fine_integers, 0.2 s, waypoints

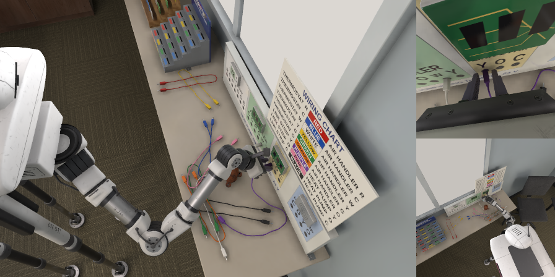R 887 -7 875, 71 14 -69, 19 -98 0, 28. Base. Camera 609 -462 1850, 6 52 -85, 99 -12 0
88677,-675,87527,-28101,-2744,-11919,2801,0,0,0

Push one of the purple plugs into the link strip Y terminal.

88678,-647,87460,-28101,-2754,-11981,2787,0,0,0
